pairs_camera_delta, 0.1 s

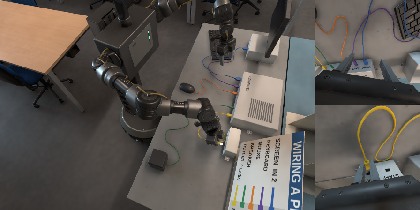R 312 194 990, 40 59 70, 37 -81 46, 14. L 423 -276 1156, 26 66 71, 75 -60 28, 75. Base. Camera 1868, -10 -52 -85

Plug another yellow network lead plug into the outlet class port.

R: position x=+3 y=+3 z=-4 rotation rx=+0.0 ry=+0.1 rz=+0.1 grip=-14 | L: position x=+0 y=+0 z=+0 | base forward=+0 left=+0 turn_left=+0.0
